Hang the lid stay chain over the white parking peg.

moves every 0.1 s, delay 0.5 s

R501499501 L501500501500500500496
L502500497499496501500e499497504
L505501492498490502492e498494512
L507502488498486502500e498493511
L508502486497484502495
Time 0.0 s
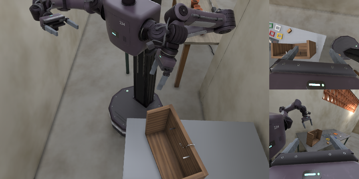C552 R423635444579507440443476422110e383663560 L524661387468590470483525595110e604626447

L508503485497483502500
L508504485497483503496
R501500501 L509503485497483503500
L509502485497483502495
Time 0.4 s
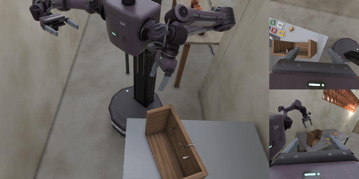C552 R423635444579507440443476422110e383663560 L526661383471589465470527592102e603624450

L509503486497483502500
L509503486497482503496
L509502486497482503500
L509502486497483502495
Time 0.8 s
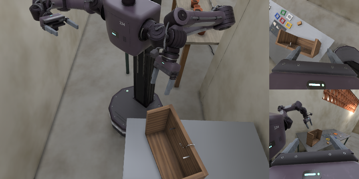C552 R423635444579507439442476422110e383663560 L529663376478586454446529579093e603623450

L509503486497483502500
L509503486497483502495e493485490
L509503486497483502500e491481493
L510503487496483502496
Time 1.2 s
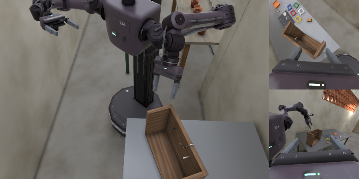C552 R423635444579507439443476422110e383663560 L533664369488583446426529561084e602620447

L509503487496483503500e488484488
L509502487497483503495e484478490
L510502487497483502500e482477489
L509503487497483502496e484483484
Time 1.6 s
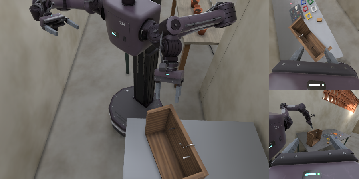C552 R423635444579507439443476422110e383663560 L537666362501581441412528538074e598613442

L509503487497483503500
L510503487497483503495e483486483
L510503488497483502500e479484484
L509503488497483502496e480488481
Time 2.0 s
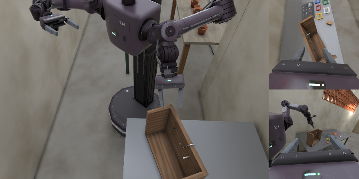C552 R423635444579507439443476422110e384663560 L541667356514578439404526511065e592605438

L509503488497483503500e479488482
L509503488497483503495e475484486
L509502489497483502500e474486485
L509502489497483502496e478493482
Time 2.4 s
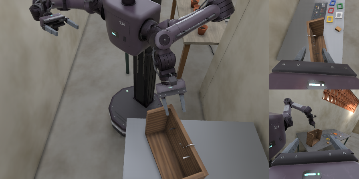C552 R423635444579507439443476422110e384663560 L545669350527576442404522484056e584599431

L509503488497483503500
L509504488497483503495
L509503489497483502500
L509503489497483502496
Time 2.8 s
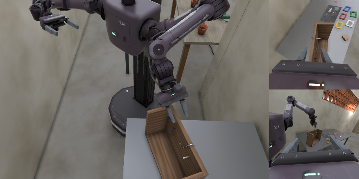C552 R423635444579507439443476422110e384663560 L548671344539575447411517458047e575593424

L509503489497483503500e478499483
L508503489497483503495e473496485
L508503490497483502500e474499485
L508503490497483502494e478505483
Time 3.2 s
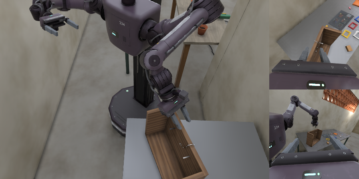C552 R423635444579507439443476422110e384663560 L552672338549575456425512435038e567593415

L508505489497483503500e482508481
L509508489497483503500
L510515490498486502500
L511523493499491501500
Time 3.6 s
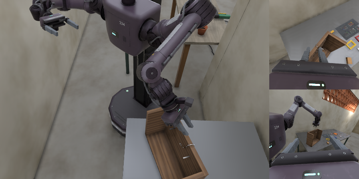C552 R423636444579507439442476422110e384663560 L556674333557575467444506417029e557592409

L509524496499495501500
L507518499
L504510501
L501503501
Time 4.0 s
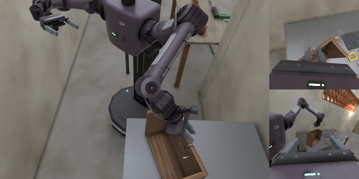C552 R423635444579507439443476422110e384663560 L559679327561577479467501406023e551597401

hold
hold
hold
hold
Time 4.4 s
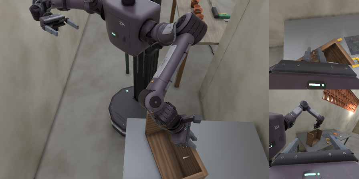C552 R423635444579507440443476422110e384663560 L562687326561577482471500404023e552601397

L501499502
L501499503
L501498503
hold
hold
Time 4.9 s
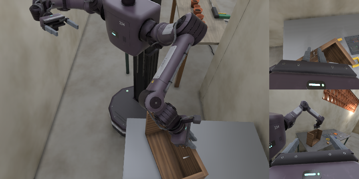C552 R423635444579507440443476422110e384663560 L562687326561577481471500404023e552601397

hold
L500501501
L501503500
L501504500
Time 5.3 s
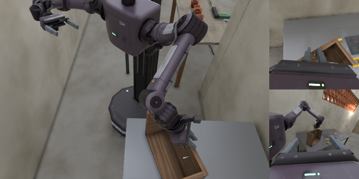C552 R423635444579507440443476422110e384663560 L562687326561577481471500404023e552601397

L501504501
L500504502
L500504502
L501504501
L501504501
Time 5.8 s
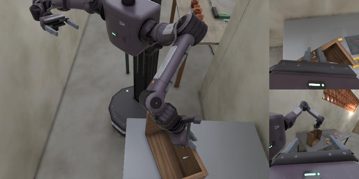C552 R423635444579507440443476422110e384663560 L562689326561577481471500404023e552601396

L500499501
hold
L501499501
hold
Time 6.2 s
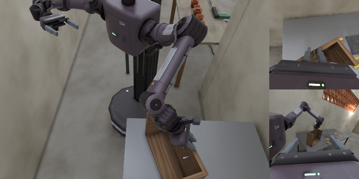C552 R423635444579507440443476422110e384663560 L562690326561577481471500404023e552602396

hold
hold
L500499501500500500477
hold
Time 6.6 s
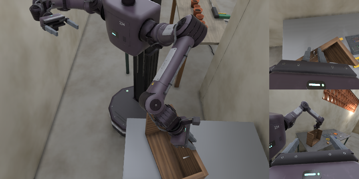C552 R423636444579507440443476422110e384663560 L562690326561577481471500404023e552602396

hold
hold
hold
hold
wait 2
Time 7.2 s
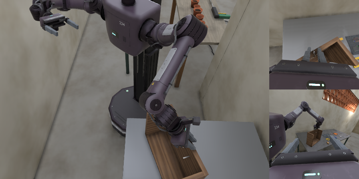C552 R423635444579507440443476422110e384663560 L562690326561577481471500404009e552602396

hold
hold
hold
hold
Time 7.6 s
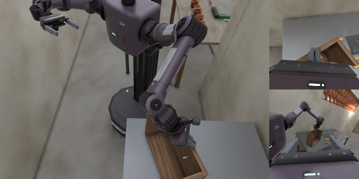C552 R423635444579507440443476422110e384663560 L562690326561577481471500404003e552602396

L496495500
L490492498500501499500
L479495494502506498500
L471502491505510498500
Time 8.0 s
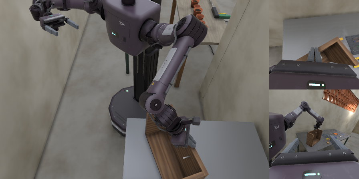C552 R423635444579507440443476422110e384663560 L562690326561577481471500404003e552602396

L470512491506512498500
L473521491506513497500
L480528493506513497500
L487533495505512498500e489518486
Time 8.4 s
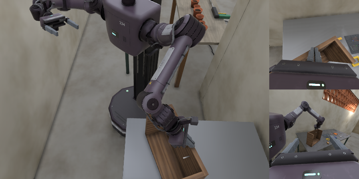C552 R424635444579507439443476422110e384663560 L557689324561576480467502406003e547601395

L490534496504511499500e495521486
L492532496504510499500e492520488
L494523497504507499500e490515491
L495514499502504499500
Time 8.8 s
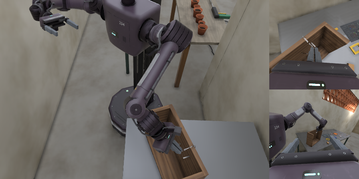C552 R423636444579507439443476422110e384663560 L545697320561576476450513414003e537606390

hold
L500500502500501500500
L501498501
hold
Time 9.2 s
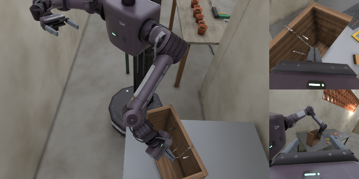C552 R423635444579507440443476422110e384663561 L542711318559576473439520423003e535613385

hold
hold
hold
hold
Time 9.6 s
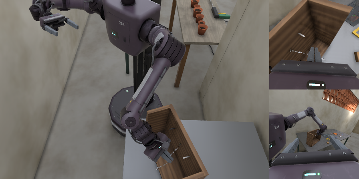C552 R423635444579507440443476422110e384663561 L541713318559576472437520425003e534614385

hold
hold
hold
hold
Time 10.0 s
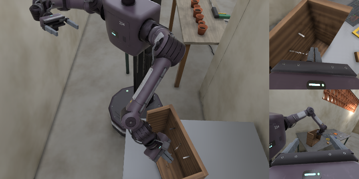C552 R423635444579507440443476422110e384663561 L541713317559576472437520425003e534614385

hold
hold
hold
hold
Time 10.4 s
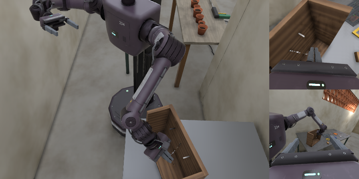C552 R423635444579507440443476422110e384663561 L541713317559576472438520425003e534614385

hold
hold
hold
hold
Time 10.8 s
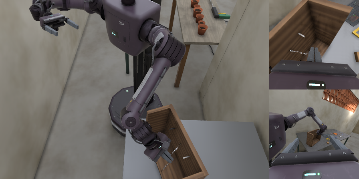C552 R423635444579507440443476422110e384663561 L541713317559576472438520425003e534614385

hold
hold
hold
hold
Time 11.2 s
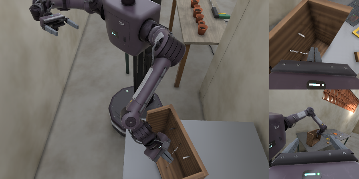C552 R423635444579507440443476422110e384663561 L541713317559576472438520425003e534614385

hold
hold
hold
hold
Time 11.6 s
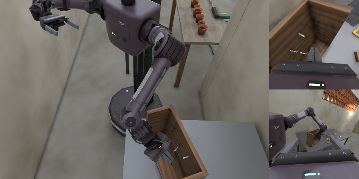C552 R423635444579507440443476422110e384663561 L541713317559576472438520425003e534614385

hold
hold
hold
hold
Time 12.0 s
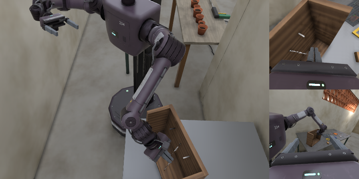C552 R423635444579507440443476422110e384663561 L541713317559576472438520425003e534614385

hold
hold
hold
hold
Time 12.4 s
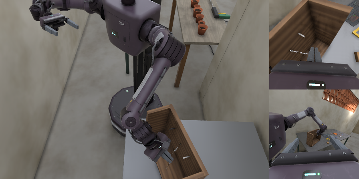C552 R423635444579507440443476422110e384663561 L541713317559576472438520425003e534614385

hold
hold
hold
hold
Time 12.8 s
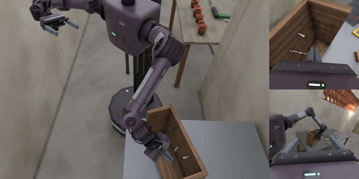C552 R423635444579507440443476422110e384663561 L541713317559576472438520425003e534614385

hold
hold
hold
hold
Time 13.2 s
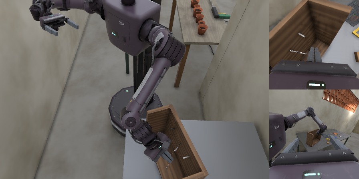C552 R423635444579507440443476422110e384663561 L541713317559576472438520425003e534614385

hold
hold
hold
hold
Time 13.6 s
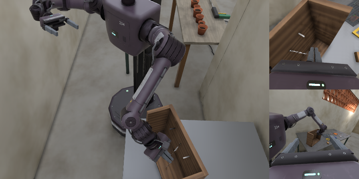C552 R423635444579507440443476422110e384663561 L541713317559576472438520425003e534614385

hold
hold
hold
hold
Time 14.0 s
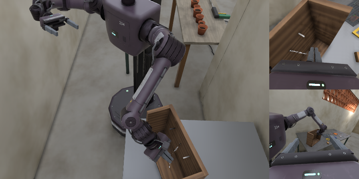C552 R423635444579507440443476422110e384663561 L541713317559576472438520425003e534614385

hold
L503494499502505499500e506501500
L506489497505509498500e514499502
L508485495506512498500e513496503
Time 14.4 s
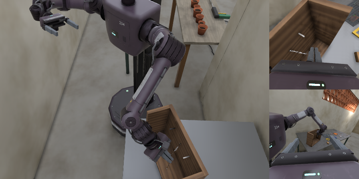C552 R423635444579507440443476422110e384663561 L541713317559576472438520425003e534614385

L509483494506514497500
L510483495506514497500
L510483495507514497500
L512483496507514497500
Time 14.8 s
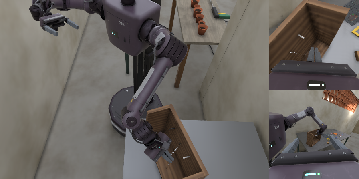C552 R423636444579507440443476422110e384663561 L542711317558576471433524430003e538614385

L515483497506513497500
L518485499505511498500
L519488501504509498500
L518493503502505499500
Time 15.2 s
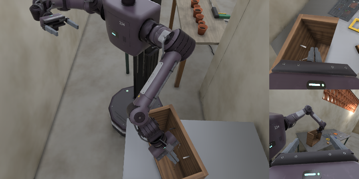C552 R423635444579507440443476422110e384663561 L546703314554577466421534449003e543609388

L515498504
L509505502
L504510500
L501511499
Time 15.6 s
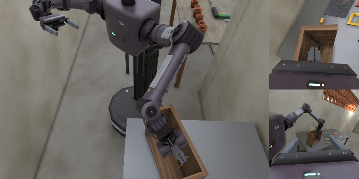C552 R423635444579507440443476422110e384663560 L553697312551578463415540467003e551605393

L499509499500500500500
L500505500
hold
hold
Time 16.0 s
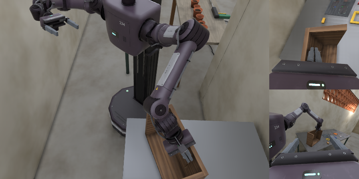C552 R423635444579507440443476422110e384663560 L558699313551578463414541468003e554606393

hold
hold
hold
hold
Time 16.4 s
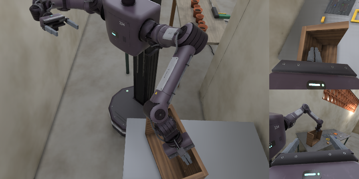C552 R423635444579507440443476422110e384663560 L558702312551578464414541468003e553607392

hold
hold
hold
hold
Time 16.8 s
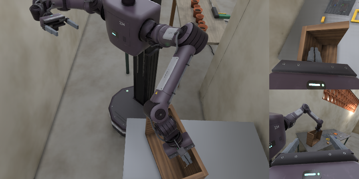C552 R423635444579507440443476422110e384663560 L558702312551578464414541468003e553607392

hold
hold
hold
hold
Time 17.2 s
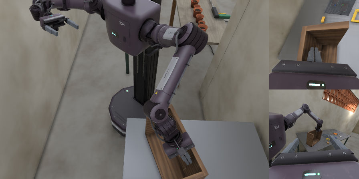C552 R423635444579507440443476422110e384663560 L558702312551578464414541468003e553607392

L500499502500500500510
hold
hold
hold
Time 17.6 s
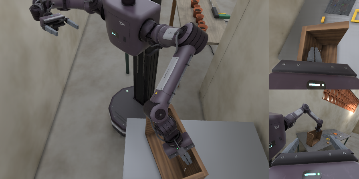C552 R423635444579507440443476422110e384663560 L558702312551578464414541468003e553607392

L500498501
L496494503
L492489505500500500508
L488482506
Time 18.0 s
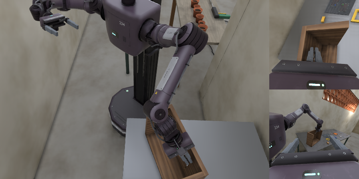C552 R423635444579507440443476422110e384663560 L558702312551578464414541468013e553607392

L484475507500500500514
L483467508
L484462507500500500512
L486462507
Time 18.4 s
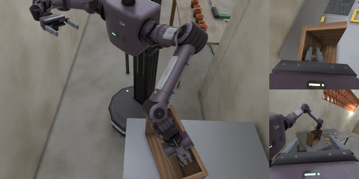C552 R423635444579507440443476422110e384663560 L556700313551578464414541468021e552606393

L487465506500500500504
L491475504
L495485503
L498493502
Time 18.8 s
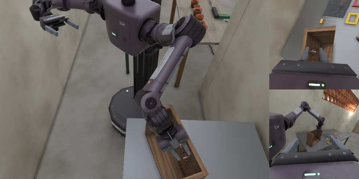C552 R423635444579507440443476422110e384663560 L548687316551578464414541468047e550600397

L500497501
hold
hold
hold
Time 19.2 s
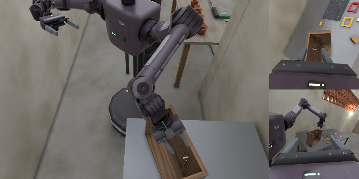C552 R423635444579507440443476422110e384663560 L544675317551578463414541469051e548595400

hold
hold
hold
hold
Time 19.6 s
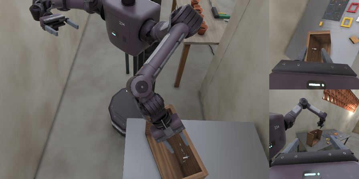C552 R423635444579507440443476422110e384663560 L544675317551578464414541469051e547595401

hold
hold
hold
hold
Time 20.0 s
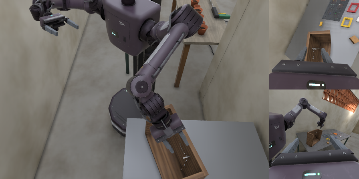C552 R423635444579507440443476422110e384663560 L544675317551578464414541469051e547595401

hold
hold
hold
hold
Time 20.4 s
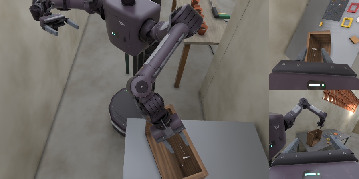C552 R423635444579507440443476422110e384663560 L544675317551578464414541469051e547595401

hold
hold
hold
hold
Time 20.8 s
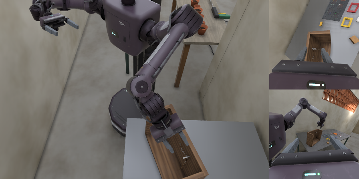C552 R423635444579507440443476422110e384663560 L544675317551578464414541469051e547595401

hold
hold
hold
hold
